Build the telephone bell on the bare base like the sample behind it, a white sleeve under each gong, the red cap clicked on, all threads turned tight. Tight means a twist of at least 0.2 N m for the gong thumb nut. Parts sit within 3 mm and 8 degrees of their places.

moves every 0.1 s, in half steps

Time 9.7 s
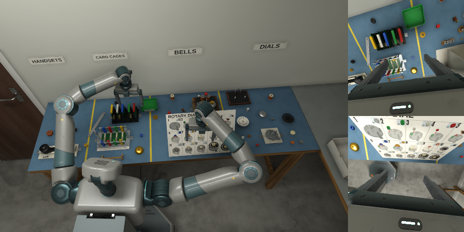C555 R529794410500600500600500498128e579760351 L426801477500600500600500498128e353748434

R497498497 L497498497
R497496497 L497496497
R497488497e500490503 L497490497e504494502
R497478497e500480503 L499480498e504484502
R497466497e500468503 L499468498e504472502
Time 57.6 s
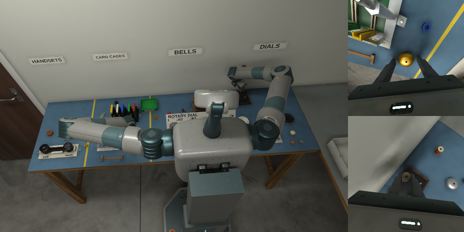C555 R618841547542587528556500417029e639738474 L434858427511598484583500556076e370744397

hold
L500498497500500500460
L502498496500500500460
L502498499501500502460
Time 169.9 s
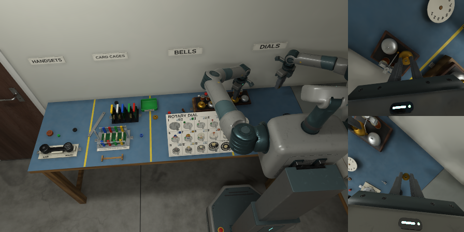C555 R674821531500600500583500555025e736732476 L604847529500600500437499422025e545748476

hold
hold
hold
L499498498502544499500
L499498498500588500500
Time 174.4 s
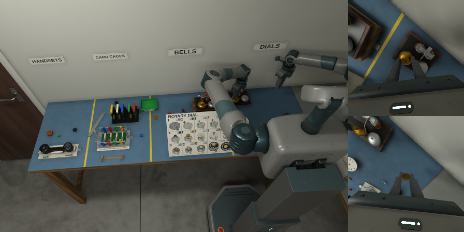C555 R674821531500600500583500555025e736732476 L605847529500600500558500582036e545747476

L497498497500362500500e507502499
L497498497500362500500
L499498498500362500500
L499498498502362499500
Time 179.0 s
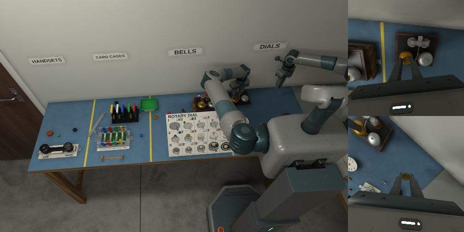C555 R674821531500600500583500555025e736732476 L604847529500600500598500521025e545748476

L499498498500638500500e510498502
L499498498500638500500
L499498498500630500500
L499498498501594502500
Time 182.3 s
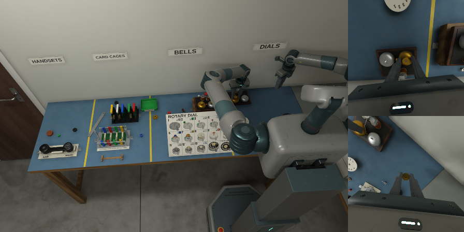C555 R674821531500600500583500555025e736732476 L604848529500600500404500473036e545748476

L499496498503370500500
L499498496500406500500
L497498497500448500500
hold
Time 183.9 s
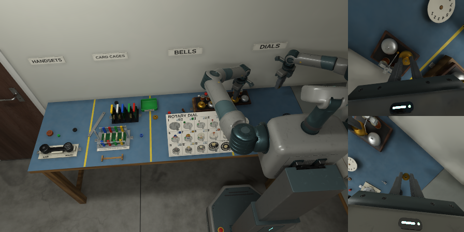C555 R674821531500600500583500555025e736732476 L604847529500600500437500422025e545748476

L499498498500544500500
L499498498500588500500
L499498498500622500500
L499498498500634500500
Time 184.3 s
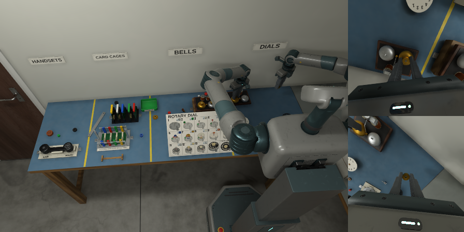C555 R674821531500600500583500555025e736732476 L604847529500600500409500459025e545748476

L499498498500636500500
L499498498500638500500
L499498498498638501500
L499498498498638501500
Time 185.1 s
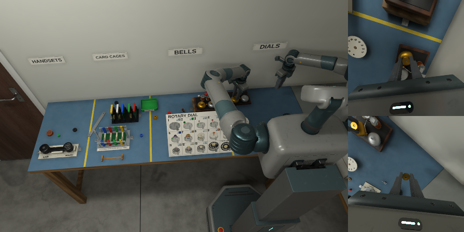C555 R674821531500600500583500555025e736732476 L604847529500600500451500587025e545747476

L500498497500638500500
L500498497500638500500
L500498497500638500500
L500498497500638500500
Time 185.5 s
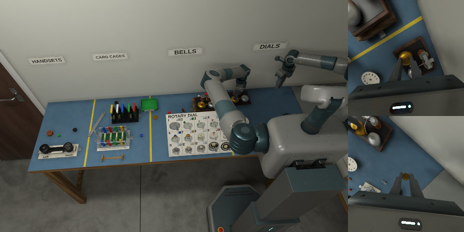C555 R674821531500600500583500555025e736732476 L604847529500600500527500596025e545747476

L500498497498638501500
L500498497498638501500
L500498497498638501500
L500498497498638501500
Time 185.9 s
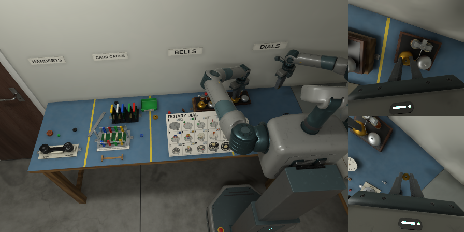C555 R674821531500600500583500555025e736732476 L604848529500600500592500540025e545748476

L500498497498638501500
L500498497498638501500e511498501
L500498497500638500500
L499498498500630500500
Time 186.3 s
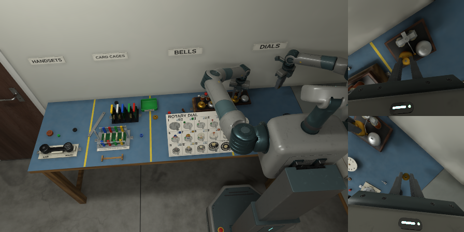C555 R674821531500600500583500555025e736732476 L604848529500600500593500463025e546747476

L499498498500594500500
L499498498500552500511
hold
hold
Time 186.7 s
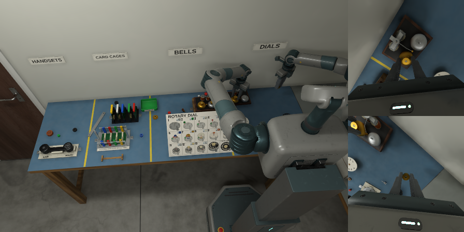C555 R674821531500600500583500555025e736732476 L604848529500600500577500436036e546747476

L499498496
hold
hold
L497498497
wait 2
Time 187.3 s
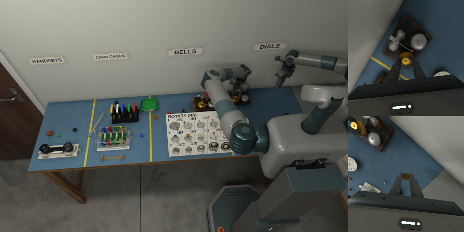C555 R674821531500600500583500555025e736732476 L604848529500600500577500436036e546747476

L499498498500456500500
L499498498500412500500
L500498497500378500500
L499498496500368500500
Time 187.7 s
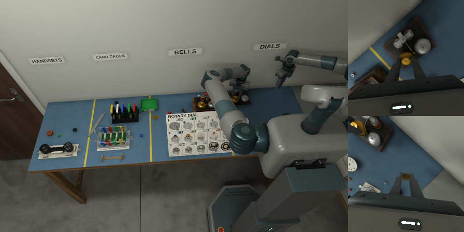C555 R674821531500600500583500555025e736732476 L604848529500600500595500469036e546747476

L499498496500364500500
L497498497501362502500e508500501
L497498497501362502500
L499498498503362500500
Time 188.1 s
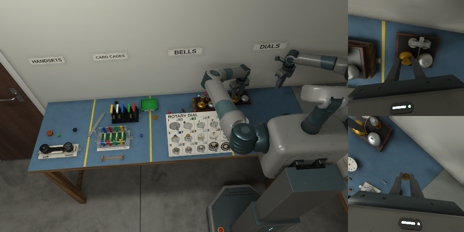C555 R674821531500600500583500555025e736732476 L604848529499600500593501536036e546747476

L500498497502362499500
L499498496502362499500
L497498497502362499500
L497498497502362499500
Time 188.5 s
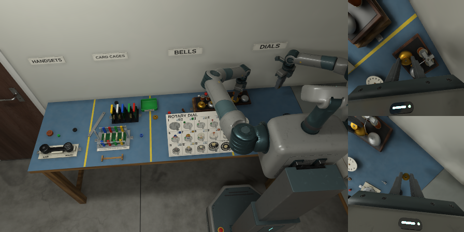C555 R674821531500600500583500555025e736732476 L604848529499600500531500595036e546748476

L497498497502362499500
L497498497500362500500e508502501
L499498498500362500500
L499496498500362500500
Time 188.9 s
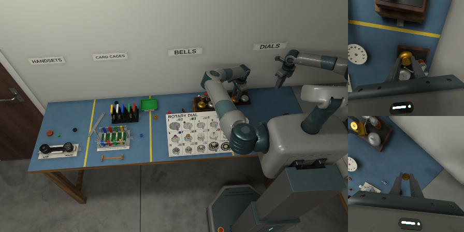C555 R674821531500600500583500555025e736732476 L604848529499600500455500589036e546748476

L500498497502362499500
L499498496502364499500
L499498496502364499500
L497498497500362500500
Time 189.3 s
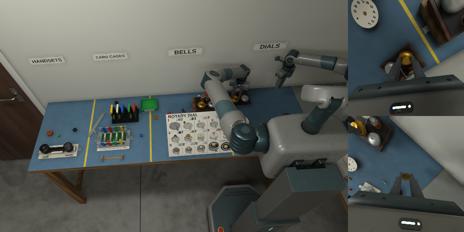C555 R674821531500600500583500555025e736732476 L604848529500600500405500531036e545748476

L499498498500362500500e508502501
L499498498501362502500
L499496498501362502500
L499496496500370500500
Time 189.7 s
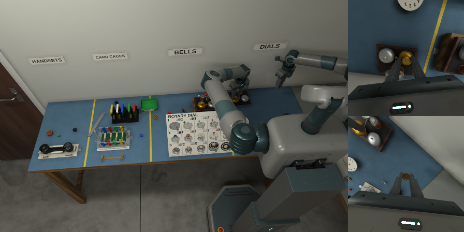C555 R674821531500600500583500555025e736732476 L604848529499600500411500454036e546748476

L499498496502406499500
L497498497500448500500
hold
hold
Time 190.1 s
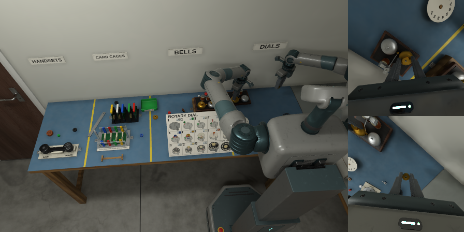C555 R674821531500600500583500555025e736732476 L604848529500600500436500423036e545748476

hold
L500498497502500499464
hold
hold
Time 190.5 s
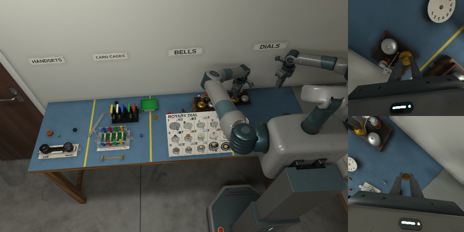C555 R674821531500600500583500555025e736732476 L604848529500600500437500422025e545748476

hold
L499498498500508500500
L499498498500544500500
L499498498500586500500
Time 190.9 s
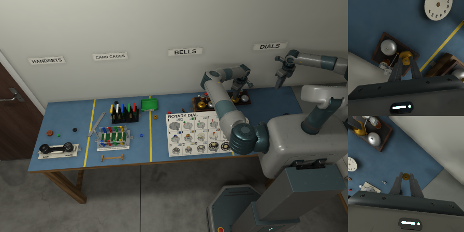C555 R674821531500600500583500555025e736732476 L604848529500600500428500431025e545748476

L499498498500618500500
L499498498500632500500
L499498498500638500500
L499498498500638500500
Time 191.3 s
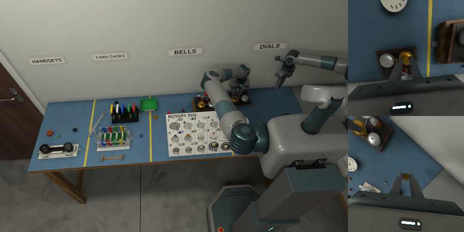C555 R674821531500600500583500555025e736732476 L604848529500600500400500498025e545748476

L499498498500638500500
L499498498500638500500
L499498498500638500500e510498502
L499498498500640500500
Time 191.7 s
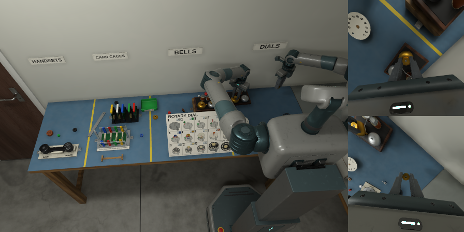C555 R674821531500600500583500555025e736732476 L604848529500600500428500569025e545748476

L499498498500640500500
L499498498501638502500
L500498497501638502500
L500498497500638500500
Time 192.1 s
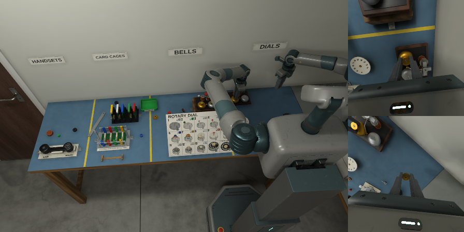C555 R674821531500600500583500555025e736732476 L604848529500600500499500600025e545748476

L500498497500640500500
L500498497500640500500
L500498497500638500500
L500498497500638500500
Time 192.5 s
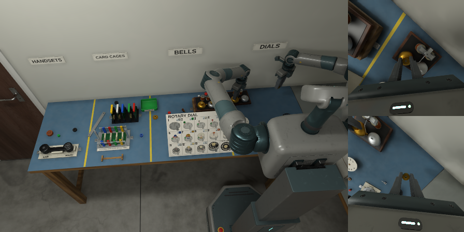C555 R674821531500600500583500555025e736732476 L604848529500600500570500571025e545748476

L499498498500638500500
L499498498500632500500
L499498498500596500500
hold
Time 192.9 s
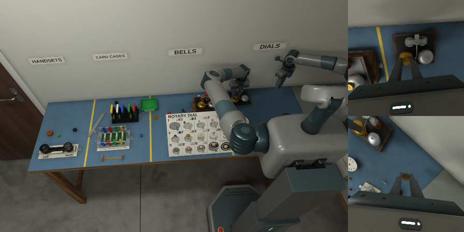C555 R674821531500600500583500555025e736732476 L604848529500600500599500513025e545748476

L499498496
L499498496501508502500
hold
hold
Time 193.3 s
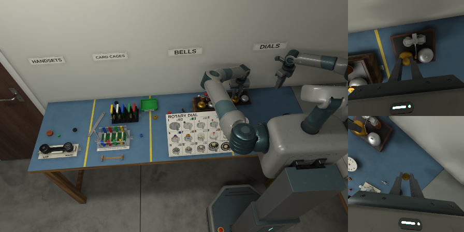C555 R674821531500600500583500555025e736732476 L604848529500600500600500508024e545748476

hold
L499498496500514500500
L499498496500524500500
L499498496500524500500
hold
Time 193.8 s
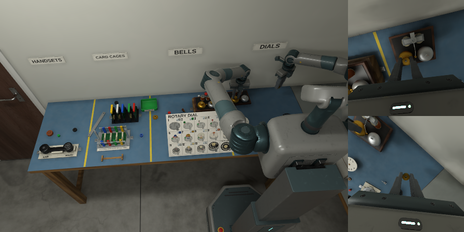C555 R674821531500600500583500555025e736732476 L604848529500600500600500500025e545748476

hold
hold
hold
L499498498500502500511
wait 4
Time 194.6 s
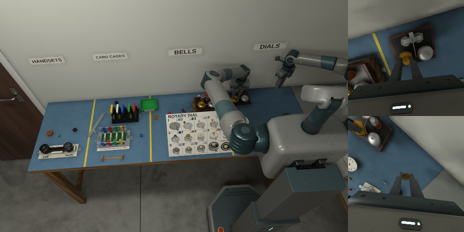C555 R674821531500600500583500555025e736732476 L604848529500600500600500497025e545748476

hold
hold
hold
L499486496e509490505
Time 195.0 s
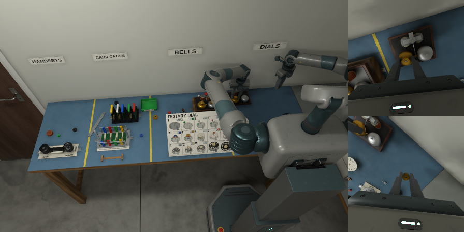C555 R674821531500600500583500555025e736732476 L604848529500600500600500497036e545748476

L499466496
R488500497 L493436495500492500500
R469506497 L484406490503480500500
R438512496 L464394480503466500504
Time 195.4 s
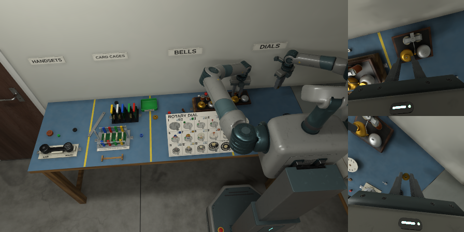C555 R671822531500600500583500555025e735733477 L603837529499600501600501503036e543741476

R405520497 L437400466506458501500
R379526497500498500500 L410420452506452501500
R367532497 L390442442506452501500
R362534498 L380462437503452500500
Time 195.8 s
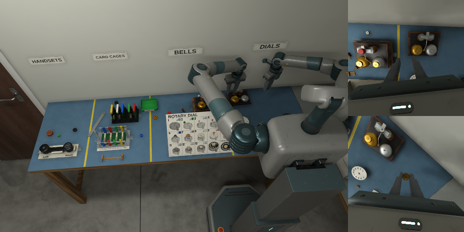C555 R652826531500600499583500556025e721736482 L589825522498600505596500529040e527731472

R364536496503498500500 L378478434503452500500
R369538497 L376488435504450502500
R379540497 L376494438504450502500e402484435
R401544495e395536507 L374496442504450505500e409488432
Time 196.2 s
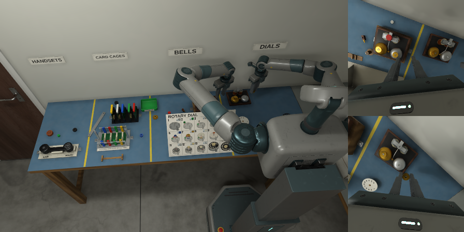C555 R631833531501600500583500556025e702742486 L568823512496600507584499555040e508727461

R428550496 L372498449504452505500e414494431
R458544498 L370496456504452505500e421496430
R480538498 L368498460503452503500
R496524498 L366498467501450504500
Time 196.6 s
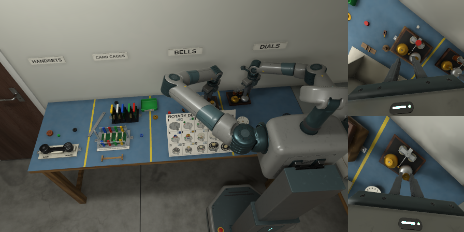C555 R623841531501600500583500556025e691747486 L546823505493599507565499576040e493726449

R502510499500498500500 L365496475502450506500
L363496482502450506500
L362498488502452506500e455498441
L361498496502452506500
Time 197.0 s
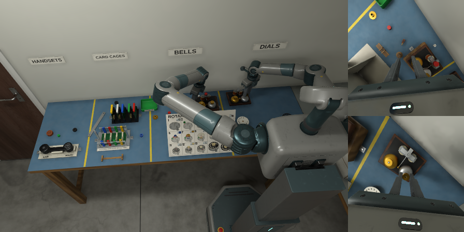C555 R623842531501600500582500557025e691748486 L526823502489599506544500590040e482726436

L362500500502452506500
L364506504502450506500
R503498497 L366518502501450507500
L372538503501452507500
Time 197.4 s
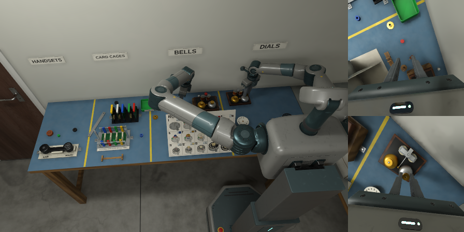C555 R623842531501600500582499557025e691748486 L500825503484599502514500599040e477727429

L382560503501452507500e504528505
L403580501501454507500
L430592499501456507500
L458594498501462507500
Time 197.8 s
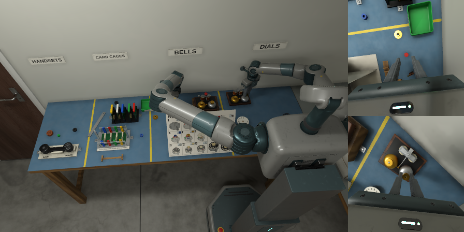C555 R623842531501600500582500557025e690748486 L484838504481598497487501599040e478733430

L479584499502468506500
L492566499501478504500
L497546497
L503528497
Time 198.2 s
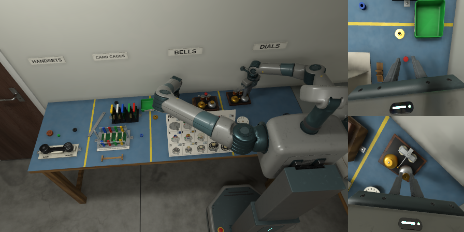C555 R623842531501600500582500557025e690748486 L482849504480598494475500597040e481739434

hold
L503502497
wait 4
R503498497 L506496498
hold
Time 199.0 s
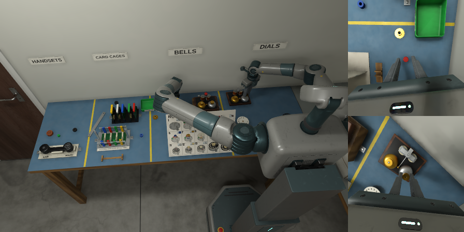C555 R623842531501600500582500557025e690748486 L482850504480598495475500597040e482740435

hold
hold
hold
R502500499 L505512496
R502502499 L507528497
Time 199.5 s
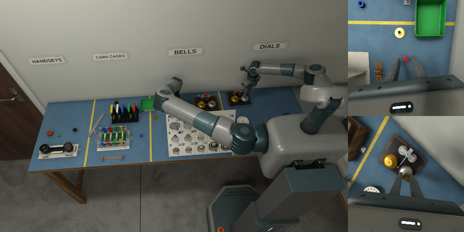C555 R623842531501600500582500557025e690748486 L482850504480598495475500597040e482741435

R500504497 L506542495
L506544498
R502500499 L502532496
hold
